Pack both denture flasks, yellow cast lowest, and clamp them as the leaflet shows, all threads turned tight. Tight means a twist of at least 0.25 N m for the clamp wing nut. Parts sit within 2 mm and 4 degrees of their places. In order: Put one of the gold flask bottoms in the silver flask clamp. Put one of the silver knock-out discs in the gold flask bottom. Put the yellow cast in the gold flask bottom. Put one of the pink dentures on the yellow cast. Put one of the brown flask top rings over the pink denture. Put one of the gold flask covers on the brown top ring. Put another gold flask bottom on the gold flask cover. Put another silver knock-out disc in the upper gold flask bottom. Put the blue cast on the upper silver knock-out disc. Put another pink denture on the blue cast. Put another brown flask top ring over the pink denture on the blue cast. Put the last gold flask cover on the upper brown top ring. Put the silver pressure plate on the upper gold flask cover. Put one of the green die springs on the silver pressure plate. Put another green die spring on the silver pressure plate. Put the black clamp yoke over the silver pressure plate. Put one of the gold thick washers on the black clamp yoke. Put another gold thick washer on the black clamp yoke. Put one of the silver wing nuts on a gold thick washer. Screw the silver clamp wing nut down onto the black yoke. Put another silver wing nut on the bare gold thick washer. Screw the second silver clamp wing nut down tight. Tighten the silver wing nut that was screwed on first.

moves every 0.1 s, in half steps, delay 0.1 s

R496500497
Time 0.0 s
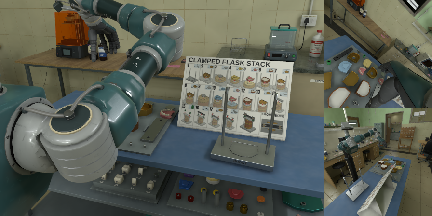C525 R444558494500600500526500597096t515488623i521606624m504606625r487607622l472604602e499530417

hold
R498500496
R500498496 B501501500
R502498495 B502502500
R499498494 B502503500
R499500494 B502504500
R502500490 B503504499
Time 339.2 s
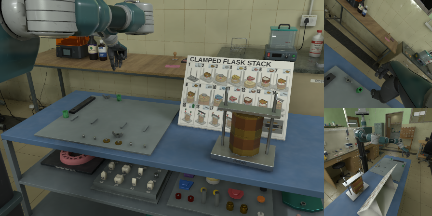C525 R441591574499600501523500597037t515521624i524573625m506573625r490540566l478539560e479527480

R497528496e497532501
R497544496e497544501
R499554497e496552500
R498548499e495548502
R496544498e497546501
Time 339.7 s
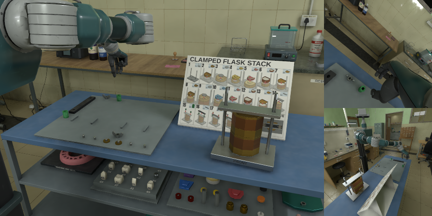C525 R441600574499600500523500597037t515521624i524573625m506573625r490540566l478539560e479535480

R496542498e497546501
R497544496e497546501
R498538499e497542501
R498540499e497544501
R496544498e497548501
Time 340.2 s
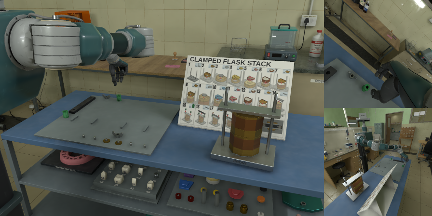C525 R441611574499600501523500597037t515521624i524573625m506573625r490540566l478539560e479545480

R497546496e497550501
R497542496e497546501
R499530497e499536502
R498514499e499522502
hold
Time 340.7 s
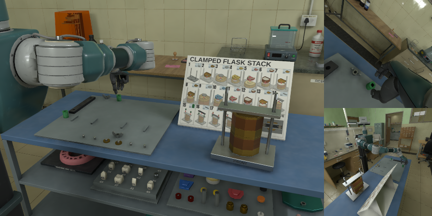C525 R441621574499600501523500597037t515521624i524573625m506573625r490540566l478539560e479556480

hold
hold
hold
hold
R497512496
R497524496
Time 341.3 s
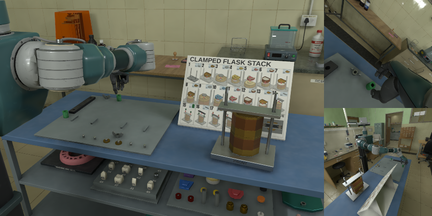C525 R441621574499600501523500597037t515521624i524573625m506573625r490540566l478539560e479557480

R497532496
R497532496
R496530498
R496526498
R498516499
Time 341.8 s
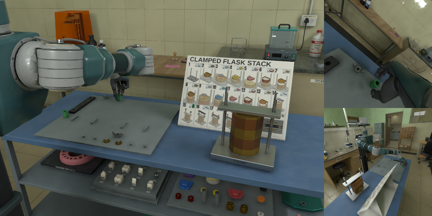C525 R441629574499600500523500597037t515521624i524573625m506573625r490540566l478539560e478561480

hold
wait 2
Rt500506500i500496500m500495500
hold
Ri500495500m500495500
Rt500505500i500495500m500495500
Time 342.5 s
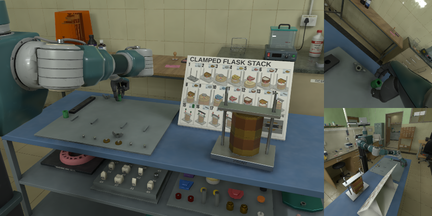C525 R441630574499600501523500597030t515525624i524570625m506570625r490540566l478539560e478562480

Rt500504500m500495500
Rt500504500i500495500m500495500
Rt500504500i500495500m500495500
Rt500499500i500495500m500499500
Rt500501500i500499500m500499500
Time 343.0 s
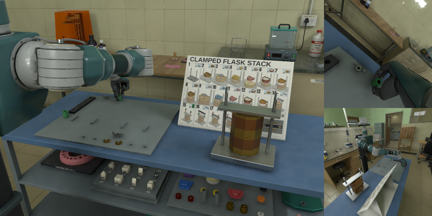C525 R441630574499600501523500597019t515530625i524563625m506564626r490540566l478539560e478562480

Rt501507498i500498499m500497498r500500499l500500499
Rt501514496i499497498m500494497r500500497l501500497
Rt501510497i499498499m500496498
Rt501510497i499496499m500495498r500500497
Rr500500497l501500497
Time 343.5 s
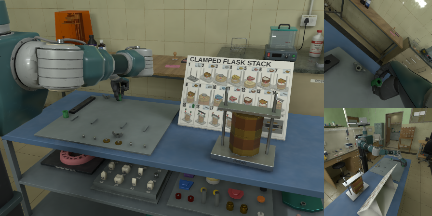C525 R441630574499600501523500597017t515531624i524563625m506563625r490540564l479539558e478562480

Ri500495499m500494498
Rt500510497r500500497
Ri499495498r500500497l500500498
Rl500500498
Rt501511497r500501497l500501498
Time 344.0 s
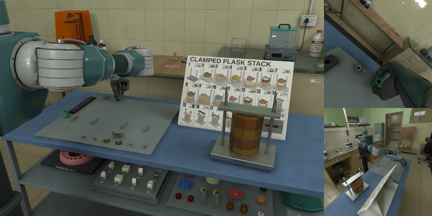C525 R441630574499600501523500597017t515531624i524563625m506563625r490540560l479539555e478562480

Ri499495499l500501498
Rt501512497
Rm500494498r499501499l500501499
hold
Ri499494498m500493497r499501499l500501499
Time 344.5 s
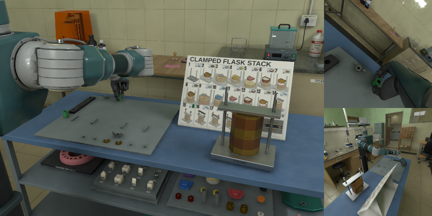C525 R441630574499600501523500597017t515531624i523563625m506563625r490541557l479540552e478562480

R499500497
Rt501513496r500502499l500501499
hold
Rt501514496i499494498
hold
R499494497
R499474497
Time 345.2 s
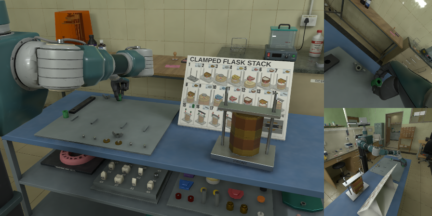C525 R441630574499600501523500597016t515531624i523562625m507563625r490543556l478542551e478563479

R499446497
R508418488499500497500e521454499
R523408475e540444486
R548418454498502499500
R570440436
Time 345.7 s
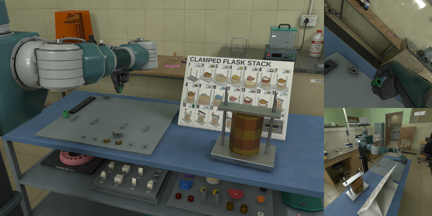C525 R443616572500600500523499597016t515531624i523562625m507563625r490543556l478542551e483554478

R582454424500504500500
R583456422e583472427
R581458421498504499500
R581458423
R581458421497504501500
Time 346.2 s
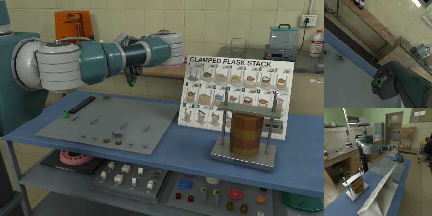C525 R463604554500600501526499597016t515531624i523562625m507563625r490543556l478542551e503547461

R583456422
R583456422500502500500
R581456423498502499500e545482404
R581456423498504499500e538482405
R581456423e532482400
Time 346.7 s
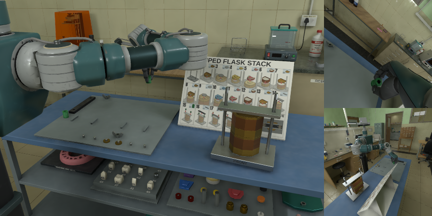C525 R484593535500600501528499596016t515531624i523562625m507563625r490543556l478542551e518543438

R581460421
R581456421499502502500
R582454424500504500500
R581456423500504500500
R581456423
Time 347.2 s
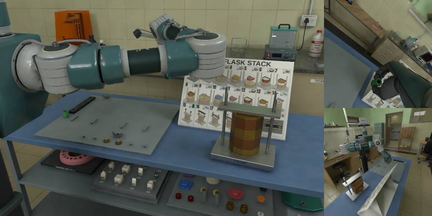C525 R505582515500600501531499595016t515531624i523562625m507563625r490543556l478542551e524541413

R581456423498502499500
R581456423498504499500e495500422
R581456423
R581456423500504500500
R581460423
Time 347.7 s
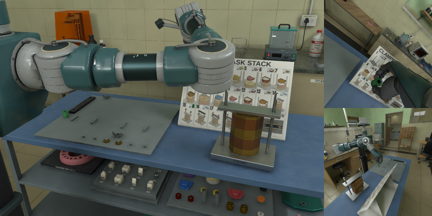C525 R526572496500600500533500594016t515531624i523562625m507563625r490543556l478542551e523542392

R581466421500502500500
R584474420500502500500
R585484418500504500500
R586490417
R586496417498504499500
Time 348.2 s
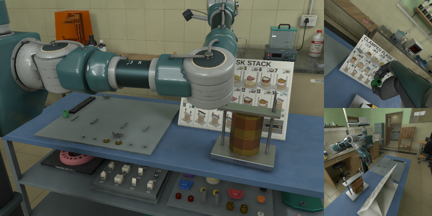C525 R547565476500600501536499593016t515531624i523562625m507563625r490543556l478542551e520544378

R586498417e488510474
R585500418500504500500e492510481
R585498418e493508488
R586498417500504500500e496502494
R581502421e500502504
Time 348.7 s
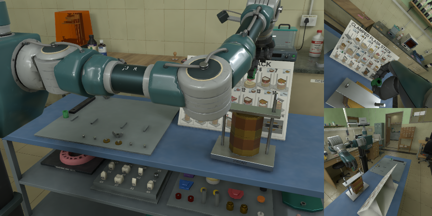C525 R570564456500600501538500592016t515531624i523562625m507563625r490543556l478542551e517546372

R559518441
R534534465501502498500
R511528485
R501512494
hold
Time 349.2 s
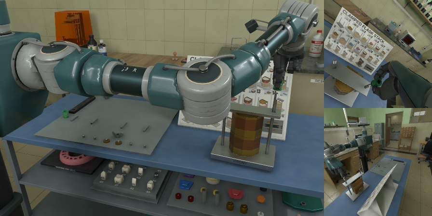C525 R584570443500600501540499592016t515531624i523562625m507563625r490543556l478542551e516547370

hold
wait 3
R497496501
hold
hold
R496498500
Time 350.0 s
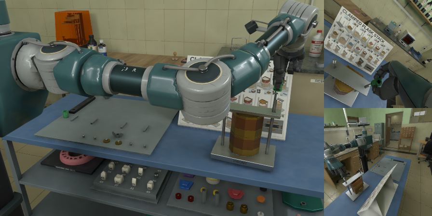C525 R584570443500600501540499592016t515531624i523562625m507563625r490543556l478542551e516547370

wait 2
R496506498
R496514498
R496516498
R496514498
R496508500
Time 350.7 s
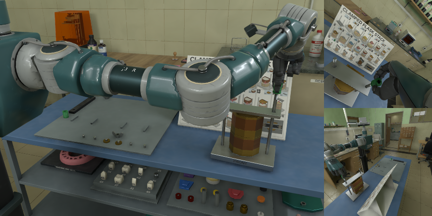C525 R583572443500600501540499592016t515531624i523562625m507563625r490543556l478542551e516547369

hold
hold
R496498498
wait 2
R496508498
R496518498
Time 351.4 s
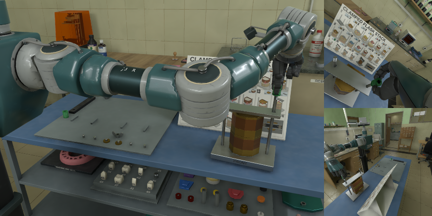C525 R583573443500600501540499592016t515531624i523562625m507563625r490543556l478542551e516547369

R496526498
R496524498
R496514498
R496504500
hold
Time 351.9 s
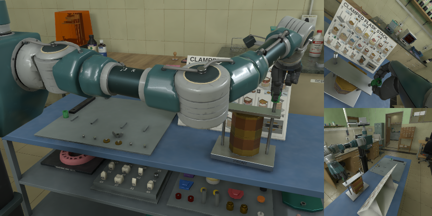C525 R583579443500600501540499592016t515531624i523562625m507563625r490543556l478542551e515547367

hold
R498498499
hold
hold
R496514498
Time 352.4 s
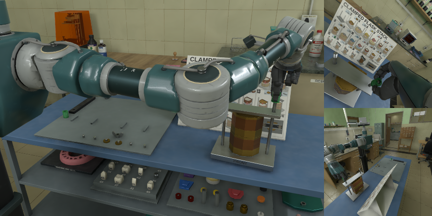C525 R583579443500600501540499592016t515531624i523562625m507563625r490543556l478542551e515547368

R496532498
R496540498
R497534501
R496524500
R496514498
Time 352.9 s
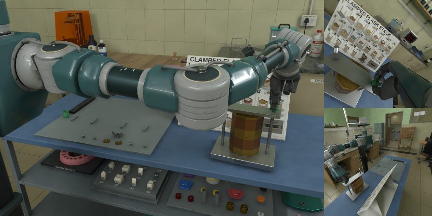C525 R583586443500600501540499592016t515531624i523562625m507563625r490543556l478542551e514548367

R496506498
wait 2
Rt501507498i500497499m499497499
Rt500499500i500499500m500499500
Ri500501500m500501500
Rt500498500i500502500m501502500
Rt500498500i500503500m500503500
Rt500498500i500503500m500503500
